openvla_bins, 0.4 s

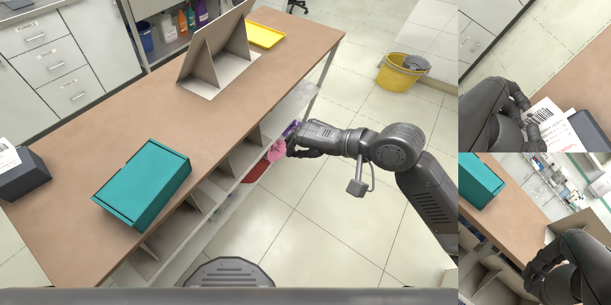R 165 0 559, -19 31 93, -81 -58 3, 0, tips 15 42 124, 23 51 125, 6 50 125, -10 41 60, -22 41 55. L -688 -3 635, 23 74 63, 65 36 -67, 0, tips 18 -39 101, 17 -66 107, 6 -43 69, -10 -40 63, -21 -39 56. Base. Head 0 55. Camera 1453, 0 -57 -82

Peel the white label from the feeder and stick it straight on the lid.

128 128 128 128 128 128 0 128 128 128 128 128 128 128 128 128 128 128 128 128 128 128 128 128 127 128 128 128 0 129 120 126 129 134 127 128 128 123 128 128 125 128 128 125 128 128 128 128 128
